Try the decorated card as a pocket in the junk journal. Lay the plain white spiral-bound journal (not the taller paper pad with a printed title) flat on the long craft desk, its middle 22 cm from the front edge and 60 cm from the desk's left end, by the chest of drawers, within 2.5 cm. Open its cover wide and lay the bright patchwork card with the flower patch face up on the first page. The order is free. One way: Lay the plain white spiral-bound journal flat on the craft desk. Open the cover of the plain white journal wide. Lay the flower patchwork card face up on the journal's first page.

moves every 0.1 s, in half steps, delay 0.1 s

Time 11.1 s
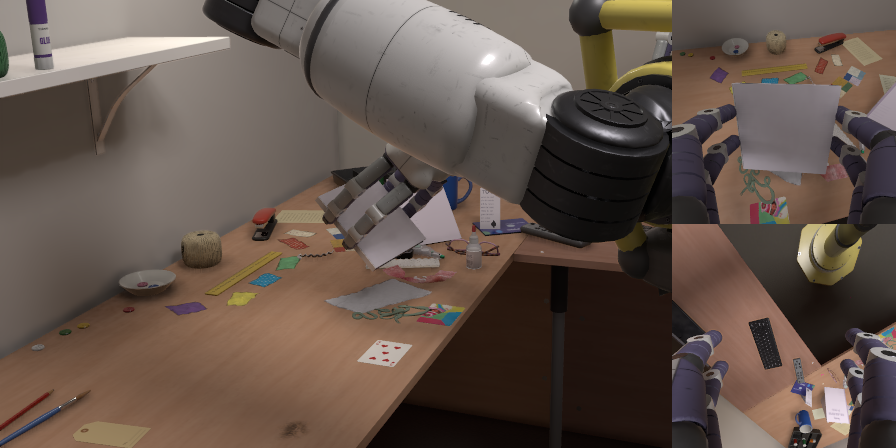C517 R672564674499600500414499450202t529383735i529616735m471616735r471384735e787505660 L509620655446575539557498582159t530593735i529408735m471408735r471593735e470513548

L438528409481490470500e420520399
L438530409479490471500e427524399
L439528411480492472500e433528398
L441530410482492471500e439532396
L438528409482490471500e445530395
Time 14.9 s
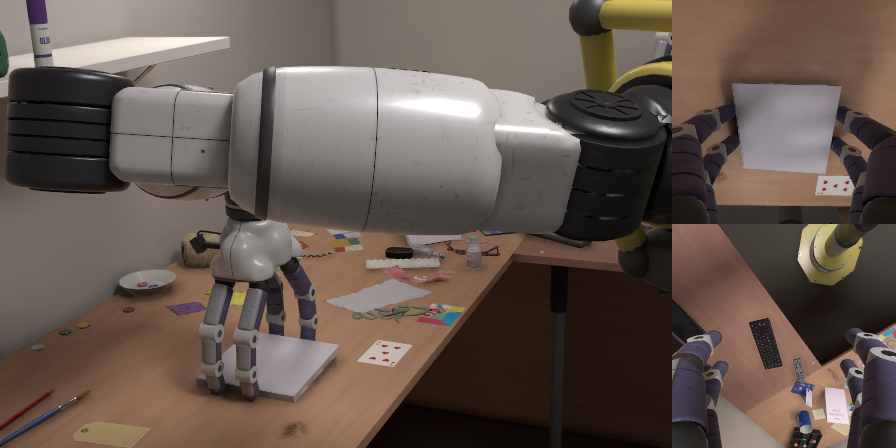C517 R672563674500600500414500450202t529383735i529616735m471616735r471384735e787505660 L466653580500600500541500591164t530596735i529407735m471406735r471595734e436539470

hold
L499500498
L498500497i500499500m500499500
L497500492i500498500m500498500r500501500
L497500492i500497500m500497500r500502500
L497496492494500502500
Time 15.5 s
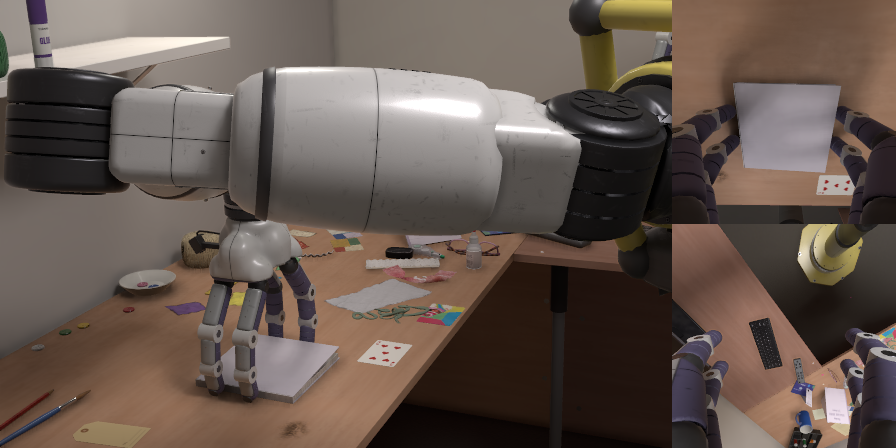C517 R672563674500600500414500450202t529383735i529616735m471616735r471384735e787505660 L466653579500600500541500591165t530596735i529405735m471405735r471596734e436540468

L497490495488500503500
L499482498481500507500
L501476502476500511500e508464580
L500466504471500514500
L503456508469502515500
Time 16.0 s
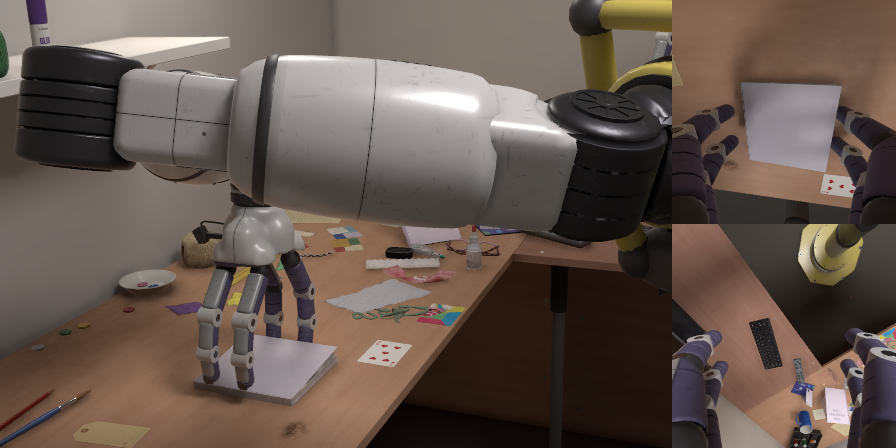C517 R672563673500600500414500450202t529383735i529616735m471616735r471384735e787504660 L465647578493598483540518590167t530597735i529404735m471404735r471597734e438533483

L504450507467500516500
L503446505469500515500
L501442502474500512500
L497444495481500507500
L491448482e506472498
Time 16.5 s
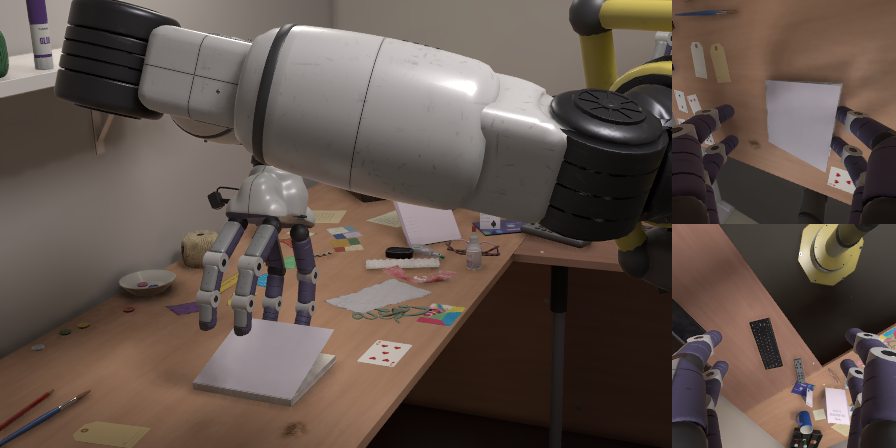C517 R672564674500600500414500450202t529383735i529616735m471616735r471384735e787504660 L465632577483591461537542583167t530596735i529404735m471404735r471597734e443524502

L486452471500502500500e498474463
L483450459503500498500
L479450452505500497500
L474456443507500496500
L473464439511498495500
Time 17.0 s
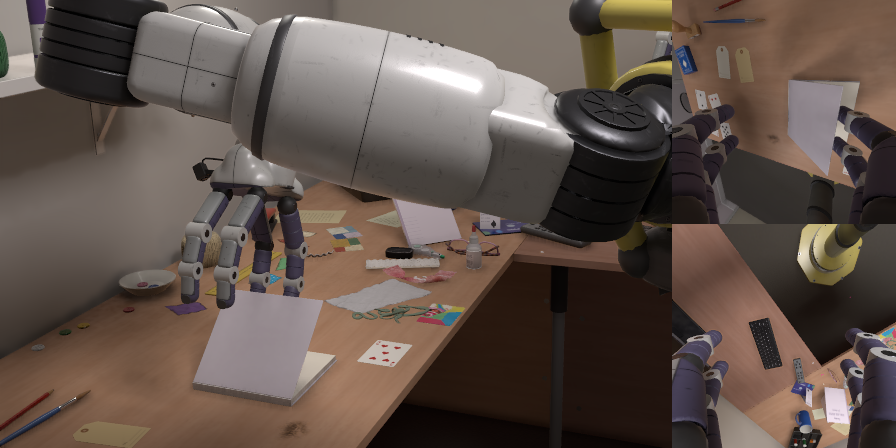C517 R672564674500600500414500450202t529383735i529616735m471616735r471384735e787505660 L460619566484593466539538584167t530596735i529404735m471404735r471597734e441520484

L482480457507498496500
hold
L500502504
hold
L500500500498500501500
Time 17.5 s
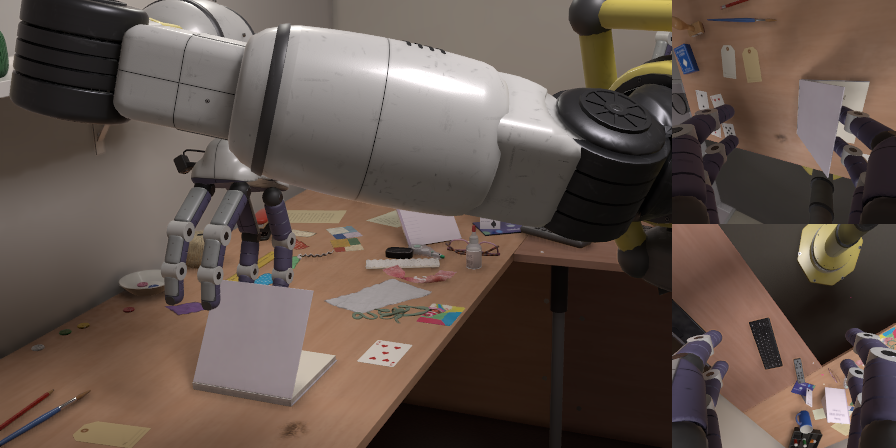C517 R673564674500600500414500450202t529383735i529616735m471616735r471384735e787505660 L458617561486594469539534586167t530596735i529404735m471404735r471597734e440522474

L498500497502500499500t500493500i500505500m500505500r500493500
L492500484510500496500t500487500i500511500m500511500r500487500
L486502466516500492500i500511500m500511500r500487500
L482506457522500491500i500512500m500511500r500487500
R499498498 L480512461522500491500t500497500i500512500m500511500r500487500
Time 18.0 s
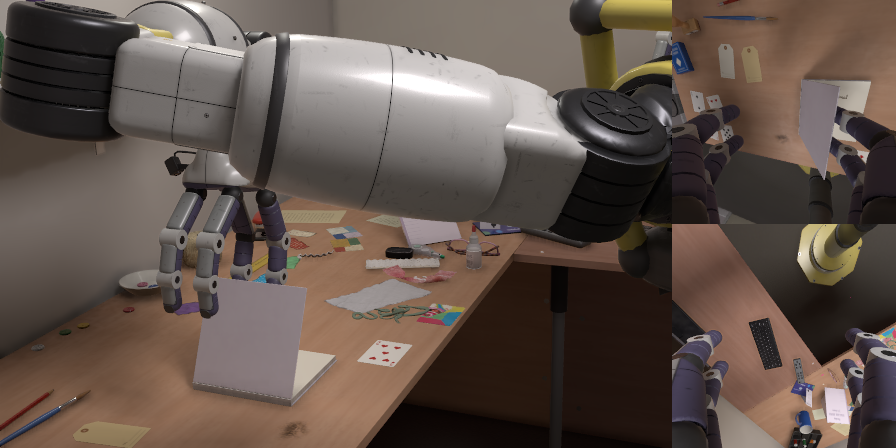C517 R672563673499600500414499450202t529383735i529616735m471616735r471384735e787505660 L456617556490597479540523588142t530584735i529416735m471416735r471582734e439527459

L481514462521498489500t500497500i500512500m500511500r500487500
L483514461520498490500t500494500i500512500m500511500r500487500
L484514463520500490500t500492500i500512500m500512500r500487500
L485514465518500491500t500491500i500512500m500512500r500488500
L485514465515500493500t500491500i500512500m500512500r500488500
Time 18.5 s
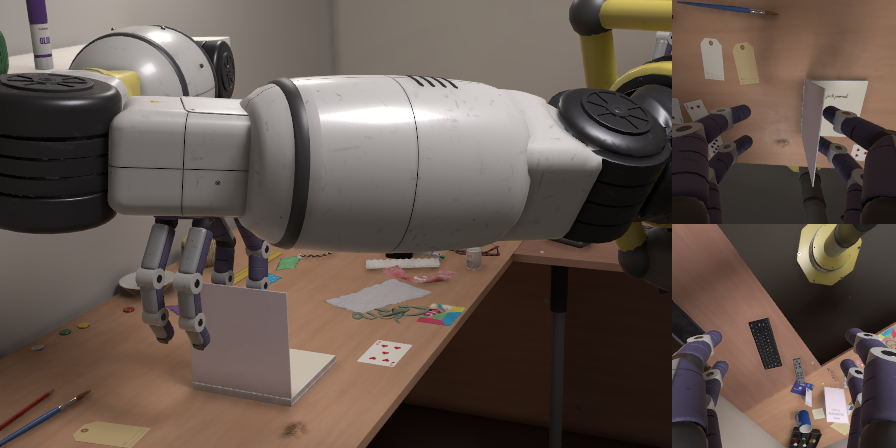C517 R672563673499600500414499450202t529383735i529616735m471616735r471384735e787505660 L451621547499600498541503591113t530574735i529435735m471434735r471562734e442540432

L485514465513500494500t500490500i500512500m500512500r500488500
L488520474511498495500t500489500i500512500m500512500r500488500
L491530482511498495500t500488500i500512500m500512500r500488500
L488534474513500494500t500488500i500512500m500512500r500489500
L482532460517500494500t500488500i500499500m500511500r500495500
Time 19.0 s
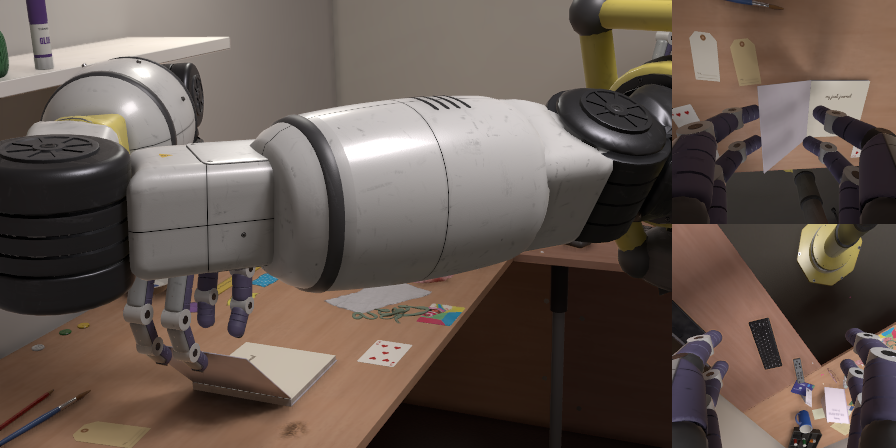C517 R672564674500600500414500450202t529383735i529616735m471616735r471384735e787505660 L448628540505599509541490591077t530556735i529454735m471452735r471544734e449549415

L479526452519500493500t500488500m500506500r500496500
L479526452519498493500t500488500m500504500
L480524458516498492500t500498499i500511499m500506499r500494499e552554425
L483524459516500492500t500496500i500505500m500501500r500500501
L484518463513500494500i500505500r500501501
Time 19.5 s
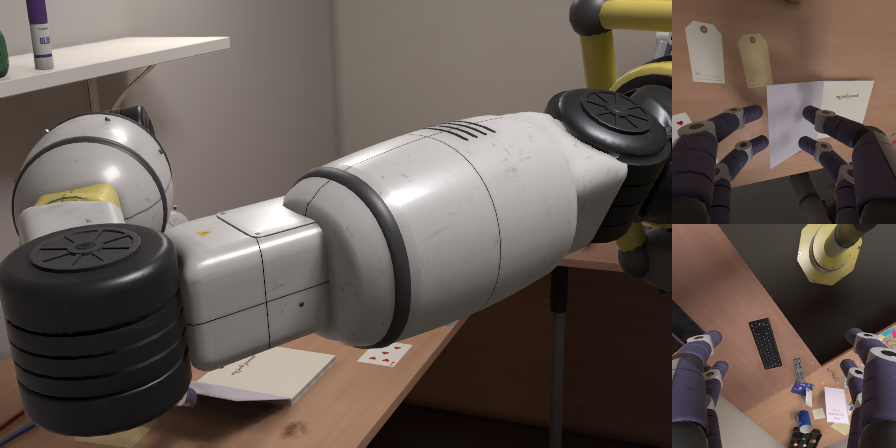C517 R672564673499600500414499450202t529383735i529616735m471616735r471384735e787505660 L443634529512596526540472587061t530544734i529457734m471461734r471538734e462563394

L486512466508498497500t500499500i500501500m500501500r500499500
L490506480504498500500t500496499i500509498m500507498r500493498
Lt500499500i500503500m500499500r500501500
hold
hold
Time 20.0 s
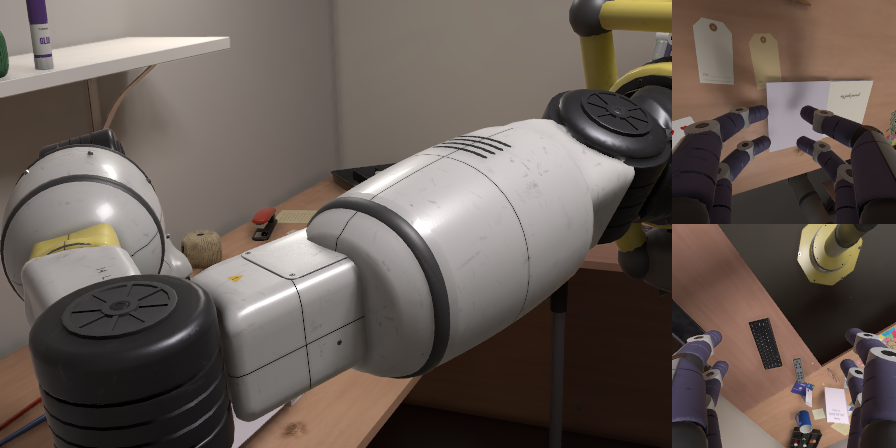C517 R672563674500600500414500450202t529383735i529616735m471616735r471384735e787505660 L441636525513594530539467586053t530540734i529461734m471461734r471538734e467567388

L501490497
R500500500 L497480492
L495466489
L494456487
L503454493497504502500e494502506
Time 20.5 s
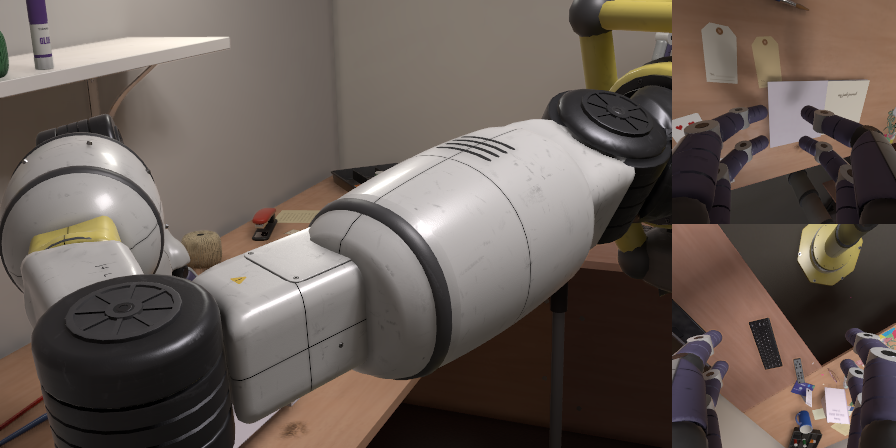C517 R672563674500600500414500450202t529383735i529616735m471616735r471384735e787505660 L441629523513594530539467586054t530540734i529460734m471460735r471540735e468567387

L515460505496510505500
L532474525493516511500
L550492542492520517500
L564502556491524520500
L568508559492526521500
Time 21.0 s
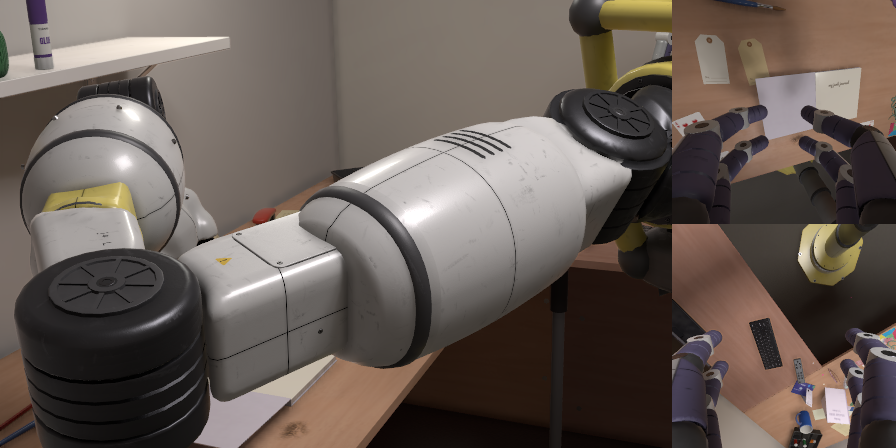C517 R672563674500600500414500450202t529383735i529616735m471616735r471384735e787505660 L450624530505597524555478581054t530540734i529460734m471460735r471540735e461562395

L569508560492526521500
L572510561492526521500
L572510561491526520500
L572510561492526517500e450442605
L570508562492528517500e453434617
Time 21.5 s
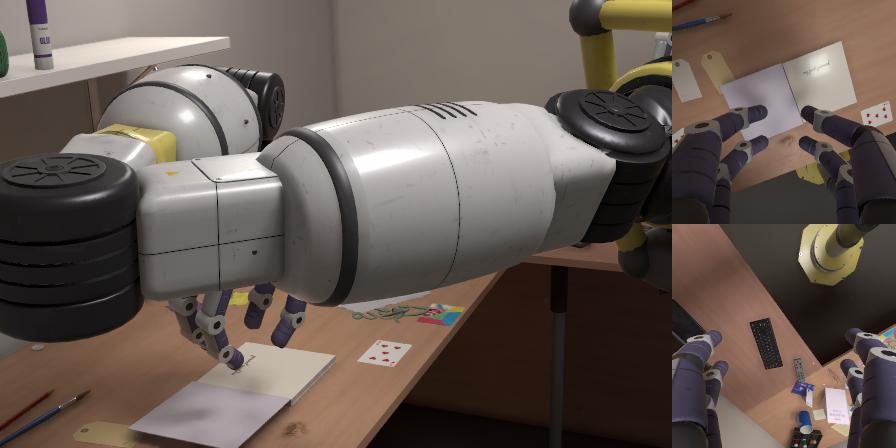C517 R672563673501600500414501450202t529383735i529616735m471616735r471384735e786504660 L468627546488598515575498567054t530540735i529460735m471460735r471540735e447547419

L568508559491526515500e461432629
L566510555490524514500e467448635
L561510556490524514500e474454639
L559510552489524512500
L558508551490522514500
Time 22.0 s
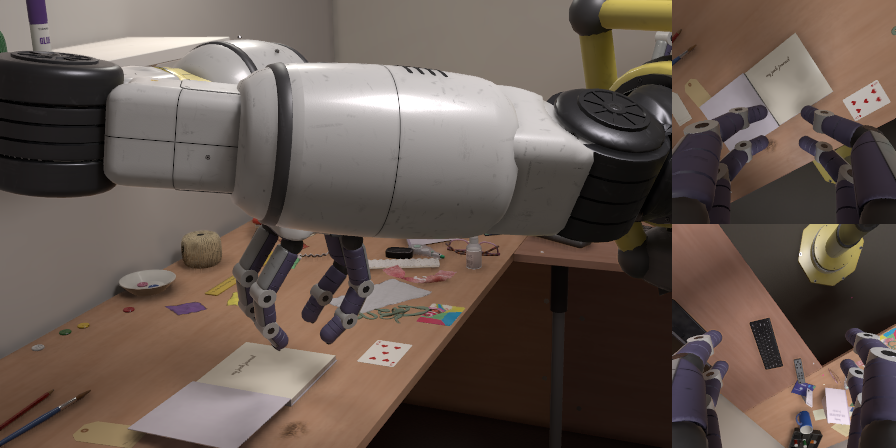C517 R672563673501600500414501450202t529383735i529616735m471616735r471384735e786504660 L485629560475597508586518547054t530540735i529460734m471460735r471540735e438531458

L561508551491522515500
L561510551494522516500e515462647
L560510550494522516500e523464641
L562508549495524518500e533470642
L564510552497526518500e542476641
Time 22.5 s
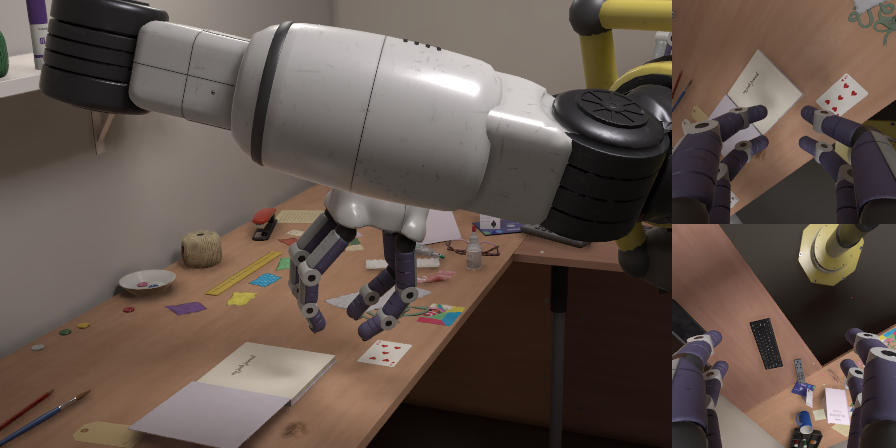C517 R672563673501600500414501450202t529383735i529616735m471616735r471384735e786504660 L500631574460591507589537527054t530540735i529460734m471460735r471540735e443521500

L565512554498526520500
L565510554498528520500
L569512556498528520500
L567512557498528520500e577492629
L566512555496528519500e586492621
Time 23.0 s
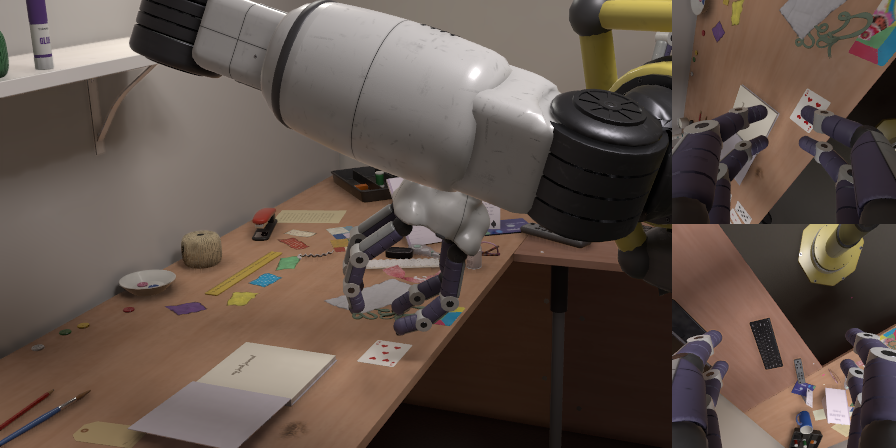C517 R672563674501600500414501450202t529383735i529616735m471616735r471384735e786504660 L517634589445582517583555504054t530540735i529460735m471460735r471540735e461518539

L569510556494528520500
L571512557492528521500
L570512558494528520500
L569514560493526519500
L562516560494522516500
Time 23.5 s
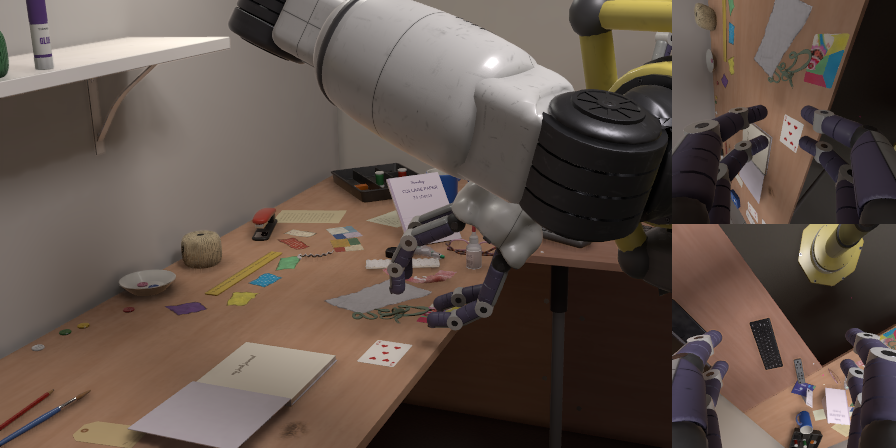C517 R672563674501600500414501450202t529383735i529616735m471616735r471384735e786504660 L535637605434571526569570481054t530540735i529460735m471460735r471540735e489519569

L557522564495518510500e583494556
L546528565497514502500e567492538
L538528564498508497500
L529530560498504494500
L519526549500502493500
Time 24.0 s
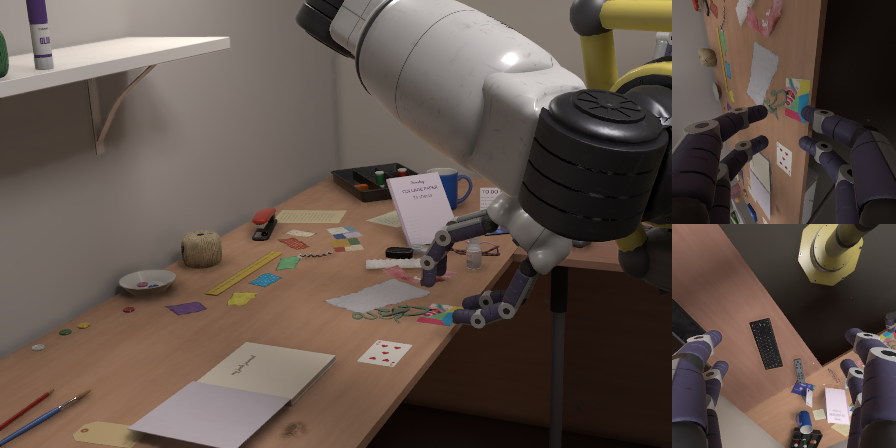C517 R672563674500600500414500450202t529383735i529616735m471616735r471384735e787505660 L547644622433569528563573471054t530540735i529460735m471460735r471540735e507521581

L511516533
L506508517501504494500
L500504507
hold
hold
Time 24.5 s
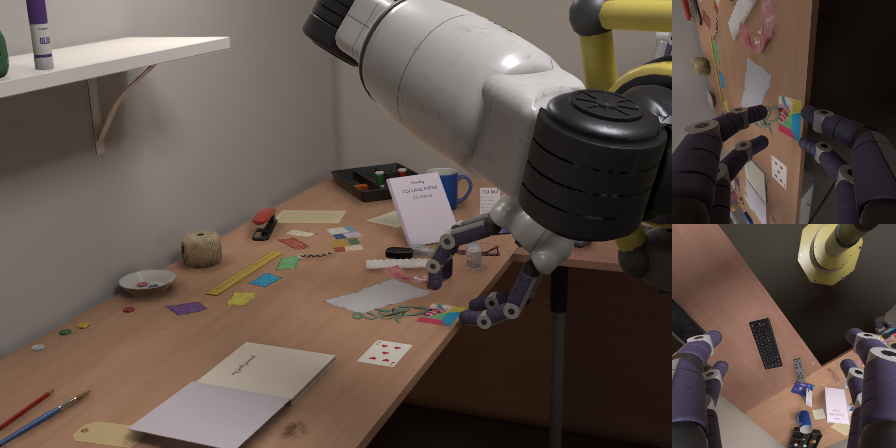C517 R672563674500600500414500450202t529383735i529616735m471616735r471384735e787505660 L549647627435571529564571471054t530540735i529460735m471460735r471540735e507523582

L500500500502500499500
L500500500
L500502500
L498514501
L500530500
L500546500
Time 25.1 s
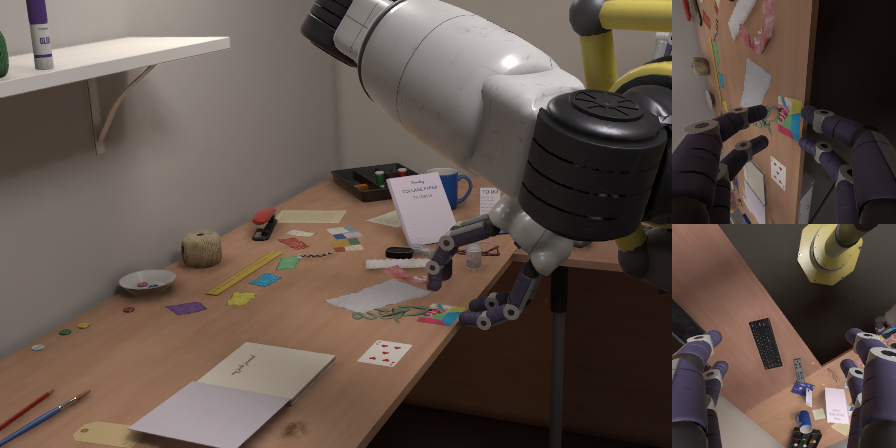C517 R672563673500600500414500450202t529383735i529616735m471616735r471384735e787505660 L549649627435571529564571471054t530540735i529460735m471460735r471540735e507525582

L502548499
L502546499
L500534500
L502526499
L505516497
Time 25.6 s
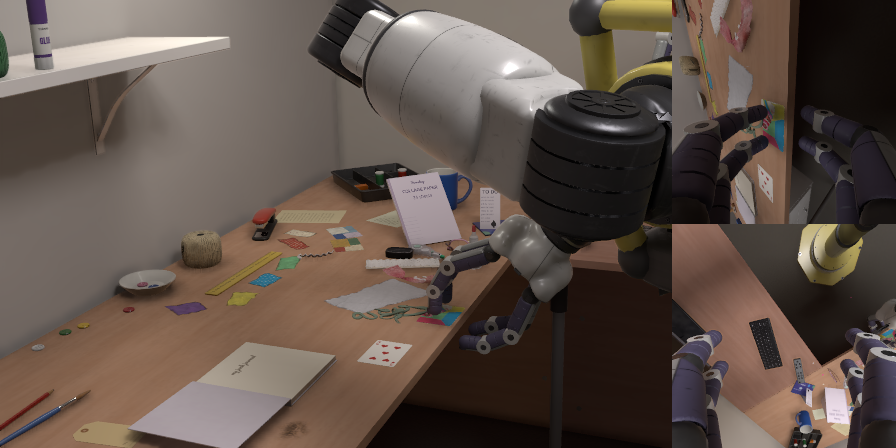C517 R672563674500600500414500450202t529383735i529616735m471616735r471384735e787505660 L549660627435570529564571471054t530540735i529460735m471460735r471540735e509533585

L513506494
L519502493
L522502491m500501500
L522500491i500501500
L520498490
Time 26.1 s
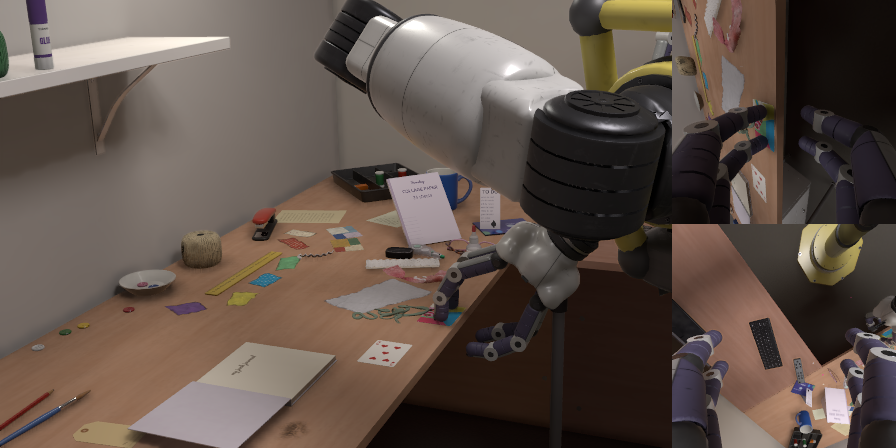C517 R672563674500600500414500450202t529383735i529616735m471616735r471384735e787505660 L553661625435570529564571471056t530540735i529459735m471459735r471540735e513534587

L518496491m500502500
L511492495
L506490498m500501500
L500492500
Lm500499500
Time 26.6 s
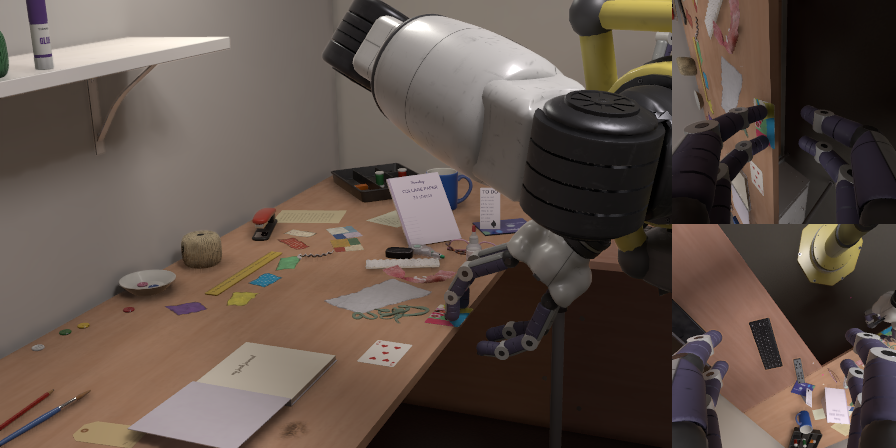C517 R672563674500600500414500450202t529383735i529616735m471616735r471384735e787505660 L557659624436571529564571471055t530540735i529460735m471460735r471540735e514534587

hold
hold
L495498503t500495500i500505500m500506500r500495500
L489494505m500506500
L482492509t500495500i500505500m500506500r500495500
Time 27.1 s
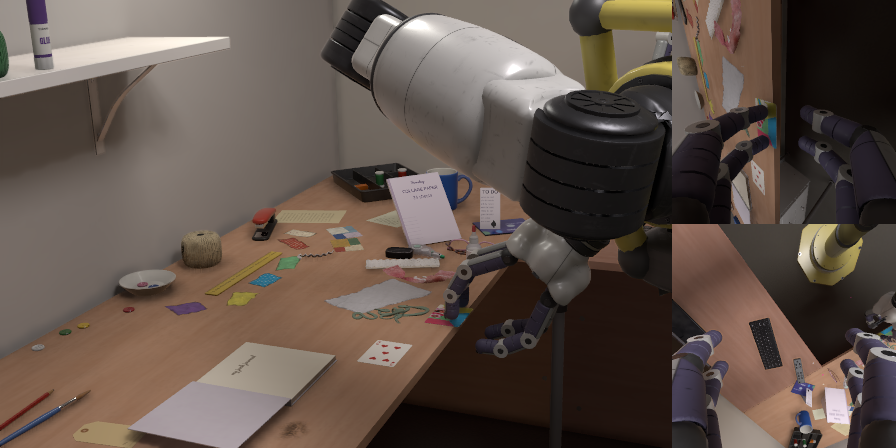C517 R672563674500600500414500450202t529383735i529616735m471616735r471384735e787505660 L555659624435571529564571471047t530536734i529463735m471464735r471537735e513533587

L480490510t500495500i500505500m500506500r500495500
L479488508t500495500i500505500m500505500r500495500
L483488506t500495500i500505500m500506500r500495500
L492490503t500495500i500505500m500506500r500495500
L498490501t500495500i500505500m500506500r500495500
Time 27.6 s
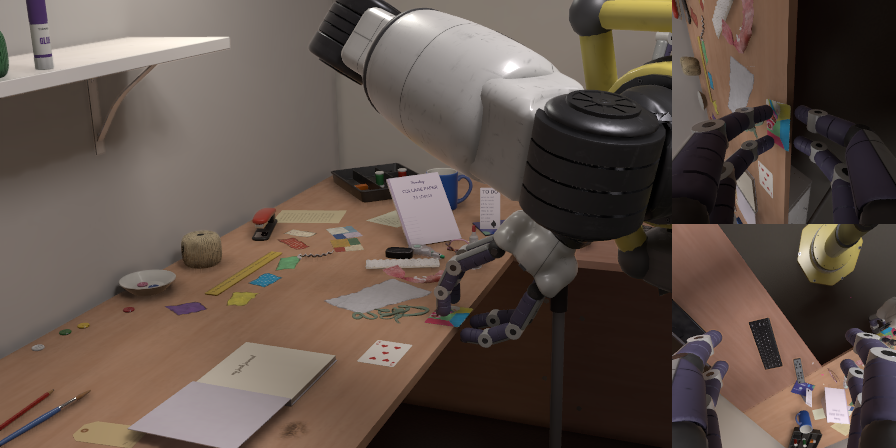C517 R672563674500600500414500450202t529383735i529616735m471616735r471384735e787505660 L551656626436571529565571471032t530528734i529470735m471472735r471529735e509530584

L502490499t500495500i500505500m500506500r500495500
L502490499t500495500i500505500m500506500r500495500
L503490498t500495500i500505500m500506500r500495500
L504488500t500495500i500505500m500506500r500495500
L503488501t500495500i500505500m500506500r500495500
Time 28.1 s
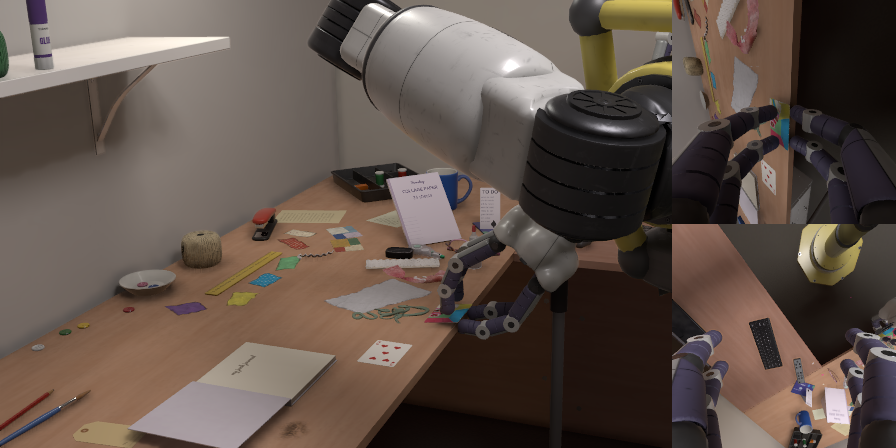C517 R672563674500600500414500450202t529383735i529616735m471616735r471384735e787505660 L552653626436571529565571471016t530520734i529478735m471481735r471522735e509528584

L500490500t500495500i500505500m500506500r500495500
L500492500t500495500i500505500m500506500r500495500
L500490500t500495500i500505500m500506500r500495500
L500490500t500495500i500505500r500495500
L500492500t500495500i500505500r500494500
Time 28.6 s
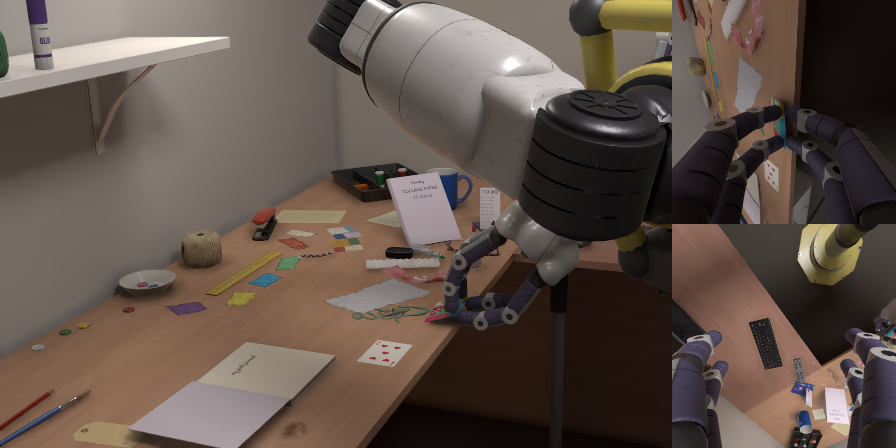C517 R672563674500600500414500450202t529383735i529616735m471616735r471384735e787505660 L552650626436571529565571471001t530512735i529485735m471489735r471515735e509526583

L500494500t500501500i500501500m500501499r500500499
L500494500t500497498i500506497m500508496r500495497
Lt500494497i500511495m500513494r500490495
Lt500490496i500513494m500515494r500486495
Lt500491496r500487495
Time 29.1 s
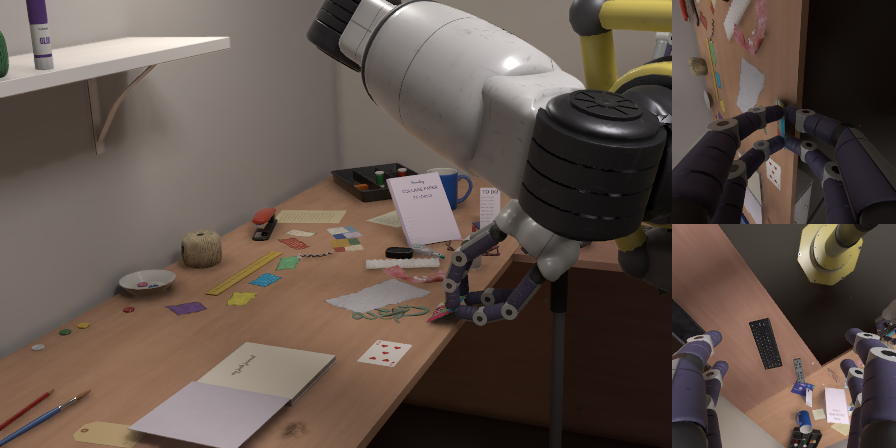C517 R672563674500600500414500450202t529383735i529616735m471616735r471384735e787505660 L552649626435571529564571471000t530510734i529488734m471491734r471513734e509525583

hold
hold
L500498500
L498496501
L495492503
L492488503
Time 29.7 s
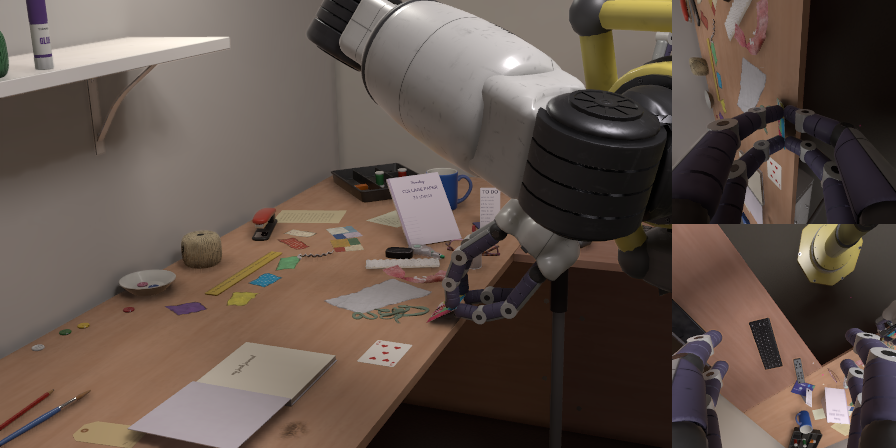C517 R672563674500600500414500450202t529383735i529616735m471616735r471384735e787505660 L551648626435570529564571471000t530510734i529488734m471491735r471513734e509525583

L492484503
L495482503
L495478503
L495474503
L494478502
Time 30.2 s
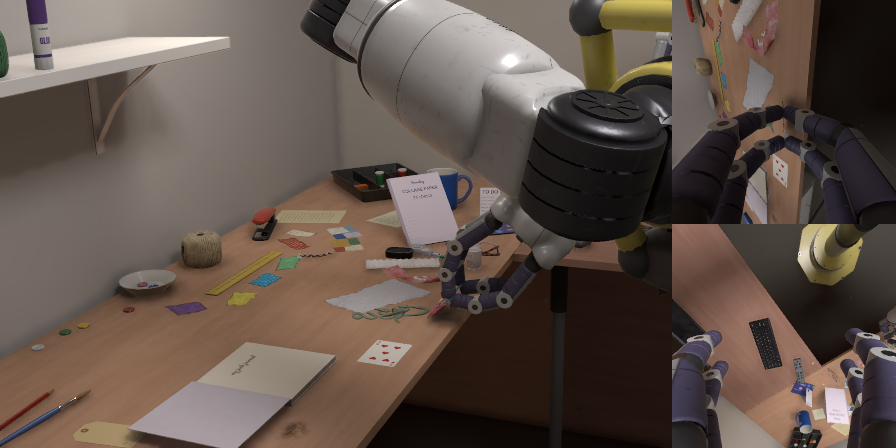C517 R672563674500600500414500450202t529383735i529616735m471616735r471384735e787505660 L550643627436571529565571471000t530509733i529488734m471491735r471512734e506521580

L496484500
L498492501
hold
hold
hold
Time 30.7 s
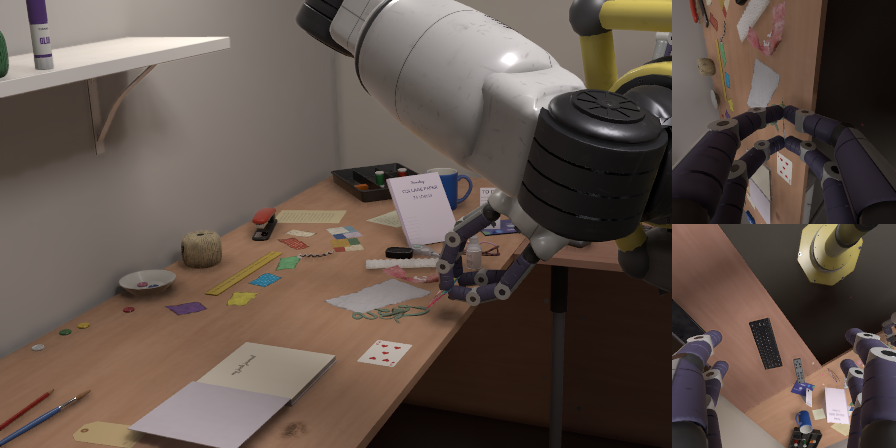C517 R672563674500600500414500450202t529383735i529616735m471616735r471384735e787505660 L549641627436571529565571471000t530509733i529488734m471491735r471512734e506519580

L491496494
L481490486
L466482476
L452478469
L438482461498498497500
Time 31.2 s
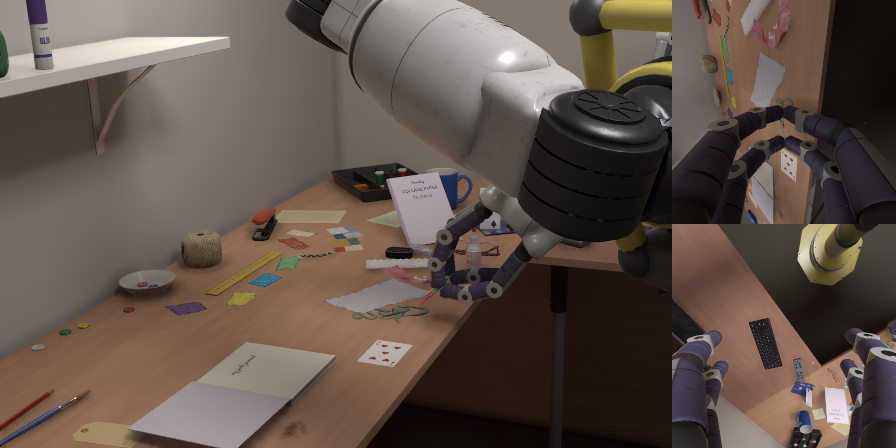C517 R672564674500600500414500450202t529383735i529616735m471616735r471384735e787505660 L543637623436571530564571471000t530509733i529488734m471491735r471512734e499516575

L425486455497498495500
L417492451496498493500
L412496447496500493500
L409496446496498493500
L408498447496498493500e415484400
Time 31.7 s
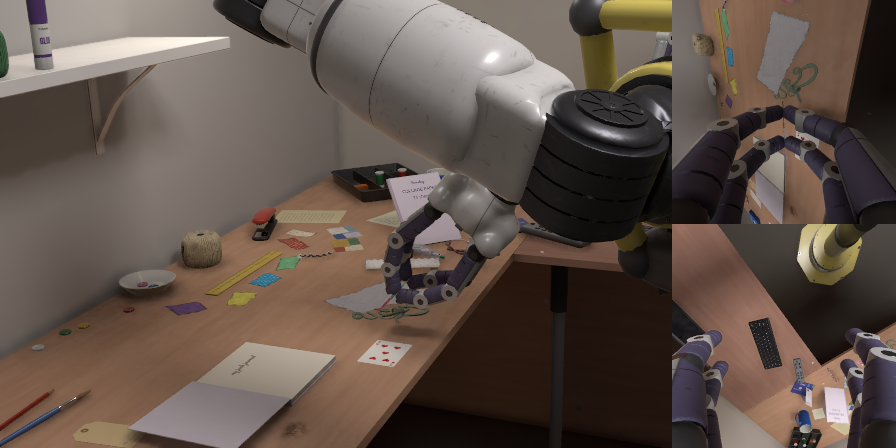C517 R672564674499600500414499450202t529383735i529616735m471616735r471384735e787505660 L521635609441576528569566469000t530509733i529488734m471491735r471512734e475511553

L410498448493498493500
L409496446493498493500
L409496446496498493500
L408498445496498493500e435498371
L406498446496498493500e442500364
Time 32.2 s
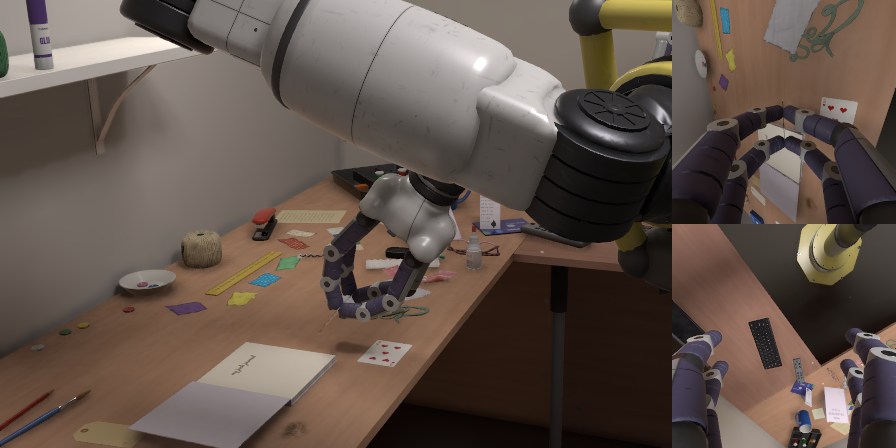C517 R672564674499600500414499450202t529383735i529616735m471616735r471384735e787505660 L496635595447581525574558467000t530509733i529488734m471491735r471512734e453510519

L409496446496498493500e448506362
L406496446496498493500e455514358
L410498448496498493500e464524362
L421504453496498493500e465554370
L433508462e468574390
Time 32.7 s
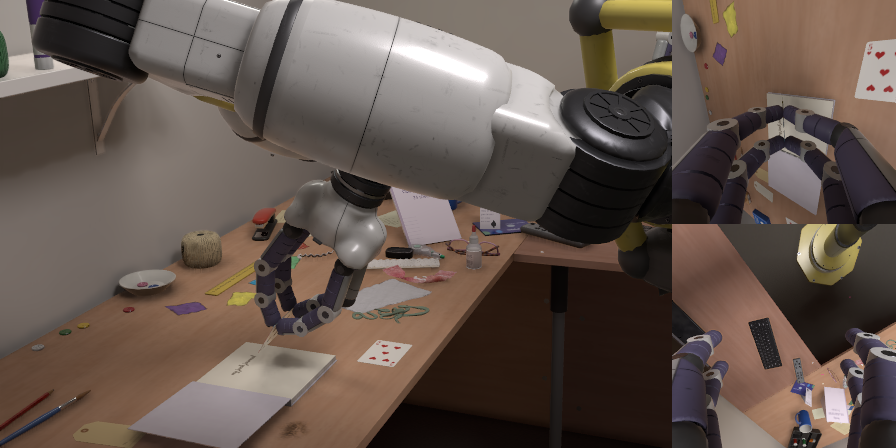C517 R672564673499600500414499450202t529383735i529616735m471616735r471384735e787505660 L473635581454586522579550464000t530509733i529488734m471491735r471512734e441517480

L456518476497498499500e478574438
L481528488e485562481
L501526497e489542502
L510524496e494532513
L511518495
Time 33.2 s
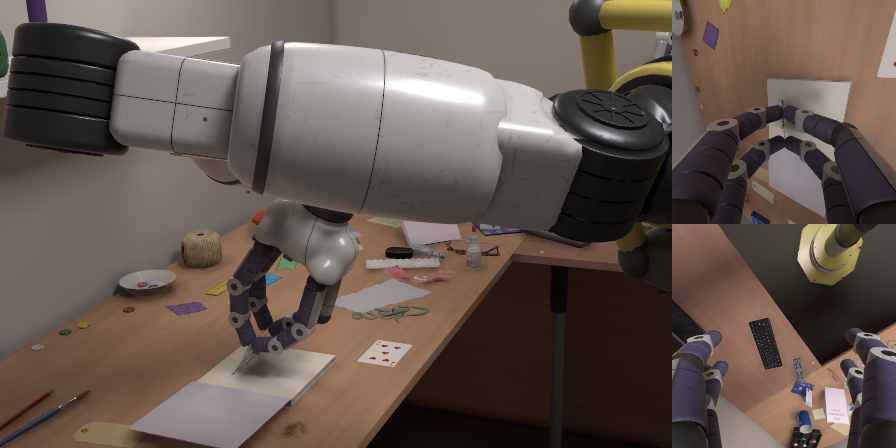C517 R672564673500600500414500450202t529383735i529616735m471616735r471384735e787505660 L468641577455587520579549464000t530509733i529488734m471491735r471512734e437531471

L512514497t500493497m500514493
L510512496
L507510496
L503506498
hold
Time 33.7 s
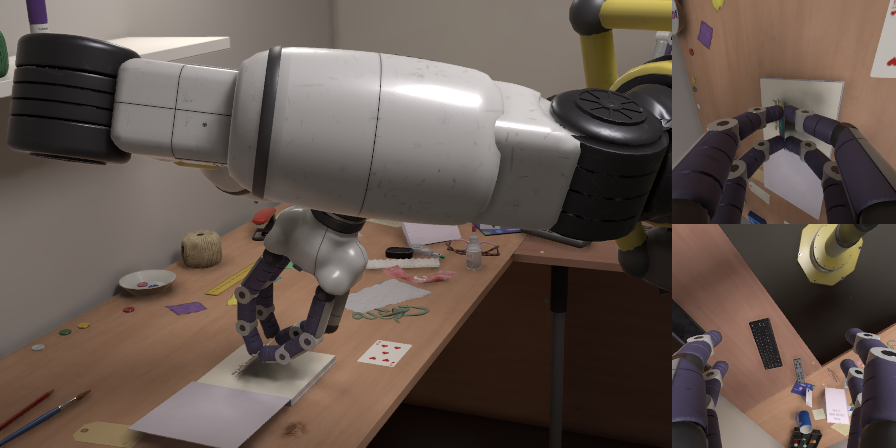C517 R672563674500600500414500450202t529383735i529616735m471616735r471384735e787505660 L470643576454586520579550465000t530510734i529488734m471491734r471512734e437533473

hold
L502506499t500496498i500506497m500507497r500494498
L503508498t500499500i500501500m500501500r500499500
L505512497t500502500i500498500m500498500r500502500
L507516496t500504500i500496500m500496500r500504500
L510516496t500511500i500489500m500487500r500510500
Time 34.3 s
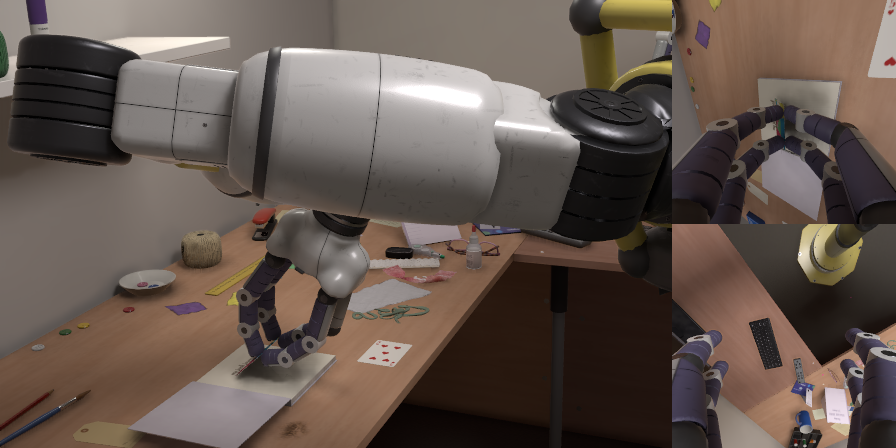C517 R672563674500600500414500450202t529383735i529616735m471616735r471384735e787505660 L471645575454587520579550465001t530512734i529486734m471489735r471515735e437534474

L511514495t500517500i500483500m500480500r500516500
L511508495t500512500i500489500m500486500r500510500
L511504495t500505500m500494500
L511500495
L511496495m500501500
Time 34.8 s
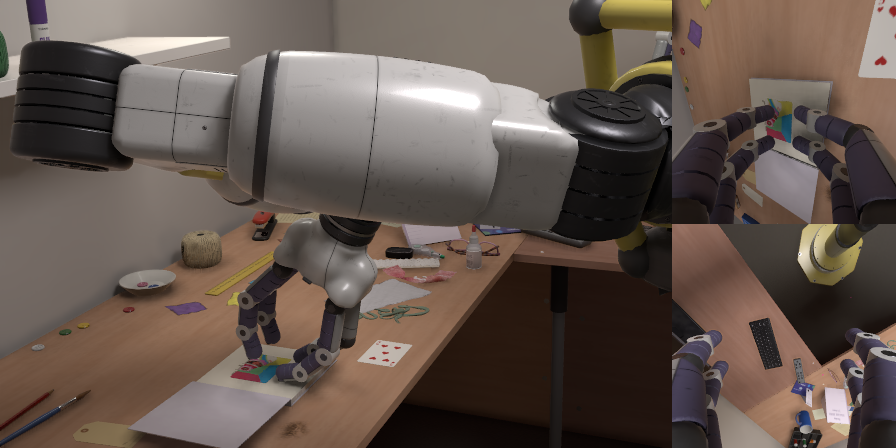C517 R672563674500600500414500450202t529383735i529616735m471616735r471384735e787505660 L474647574454587520579550465031t530528734i529472734m471471734r471528734e437535476

L510496496
L506498498
L503500498
hold
hold
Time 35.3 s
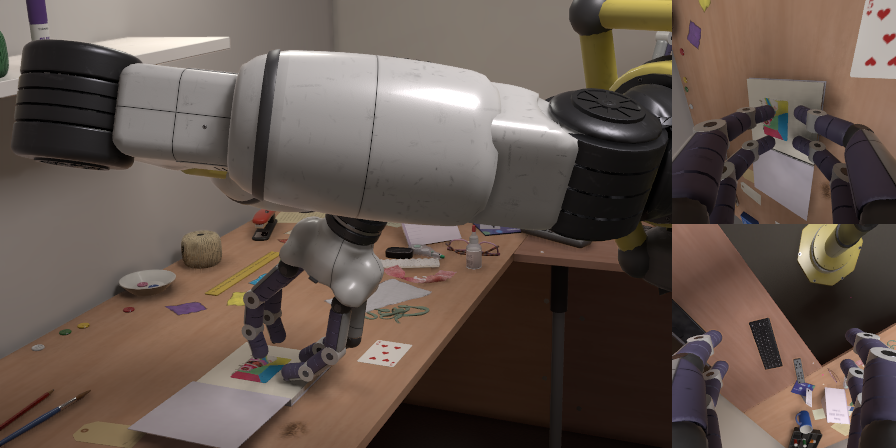C517 R672563674500600500414500450202t529383735i529616735m471616735r471384735e787505660 L476647573454587520579550465031t530528734i529472734m471472734r471528734e437535476

hold
L500486500t500513500i500488500m500487500r500512500
L503468501t500524500i500476500m500475500r500524500
L506444498499500498500t500530500i500466500m500466500r500534500e506466487
L506424498496498498500t500535500i500463500m500463500r500537500
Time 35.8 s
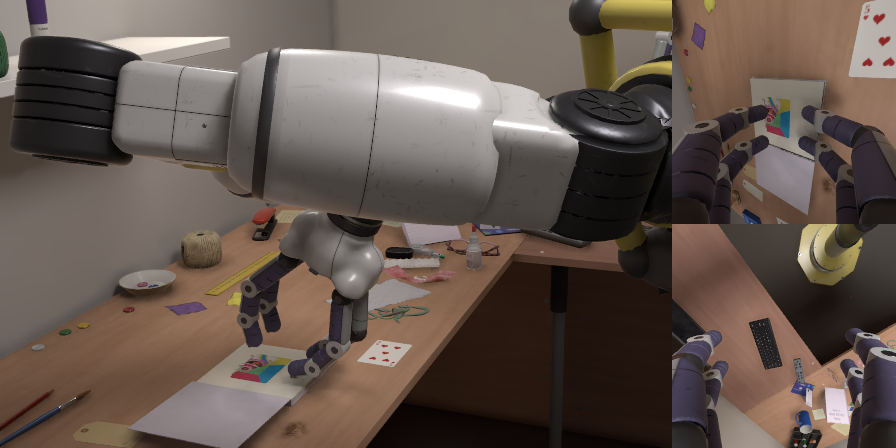C517 R672563674500600500414500450202t529383735i529616735m471616735r471384735e787505660 L477640573455587520579549464077t530552735i529449734m471449735r471550735e437531474

L506414498t500536500i500463500m500463500r500538500
L506412498494498499500t500533500i500463500m500463500r500537500
L508414497494498499500t500536499i500470500m500463499r500537499
L506420498494496499500t500528500i500476500m500470499r500529499e511456498
L504436500i500482500r500517499e510460501
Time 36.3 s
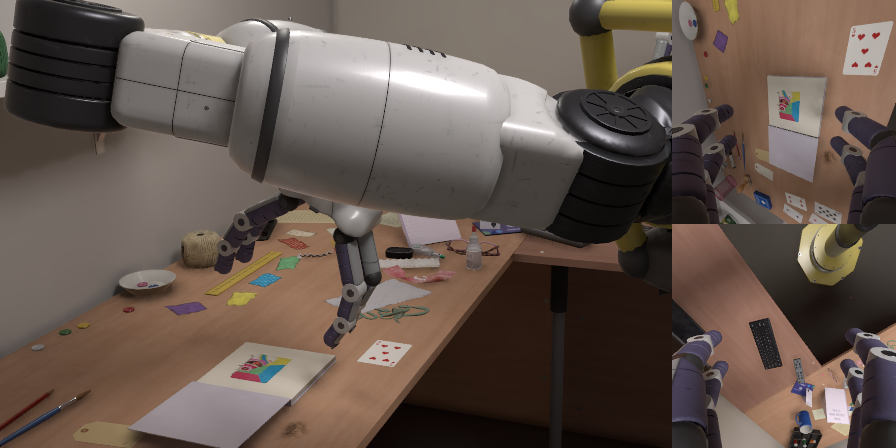C517 R672563674500600500414500450202t529383735i529616735m471616735r471384735e787505660 L479617572457589517581546464190t530610735i529395735m471389735r471610735e440521470

L502458499496498500500i500488500
L500480500t500503500
Lt500504499
Lt500501499
Lt500499500
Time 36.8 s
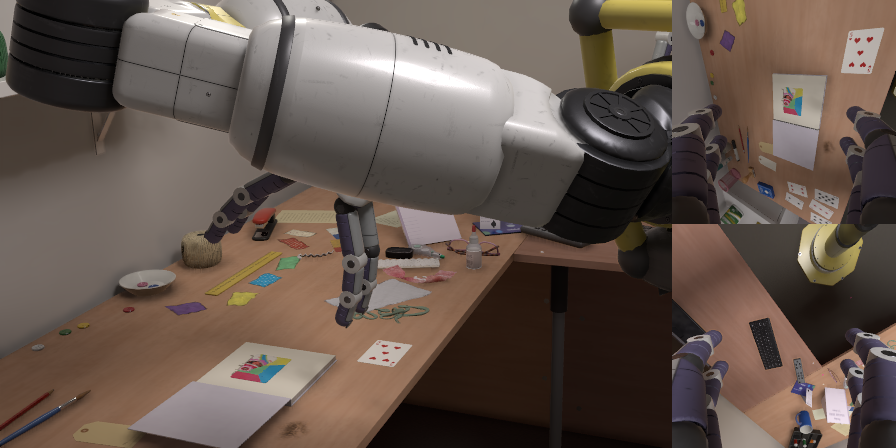C517 R672563674500600500414500450202t529383735i529616735m471616735r471384735e787505660 L479612572457589515581545464202t530618734i529383735m471383734r471617734e441517470

hold
hold
hold
hold
hold
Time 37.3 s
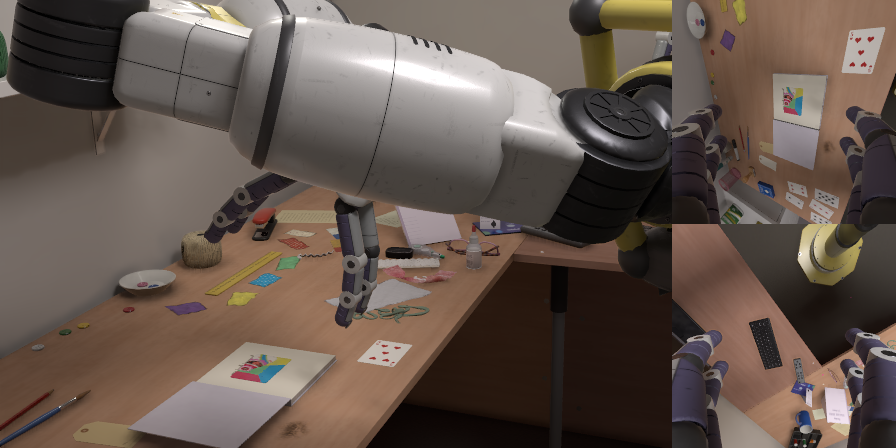C517 R672563674500600500414500450202t529383735i529616735m471616735r471384735e787505660 L479612572457589515581546464202t530617735i529383735m471383734r471617734e441517470

hold
hold
hold
hold
hold
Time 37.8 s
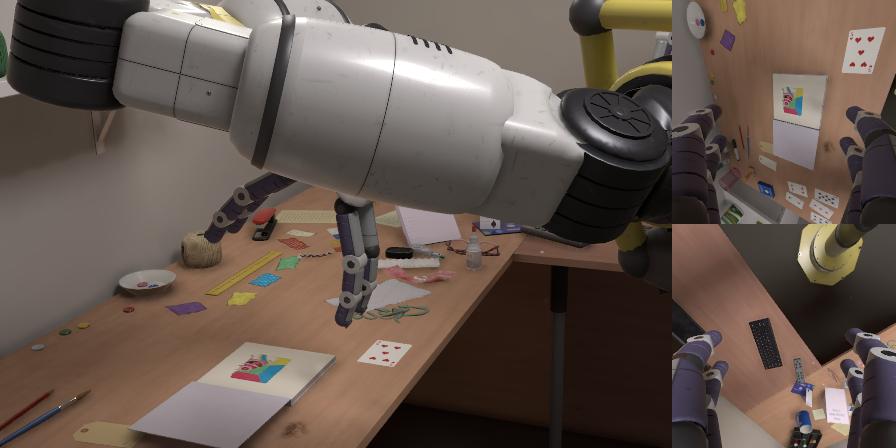C517 R672563674500600500414500450202t529383735i529616735m471616735r471384735e787505660 L479612572457589515581546464202t530617735i529383735m471383734r471617734e441517470

done
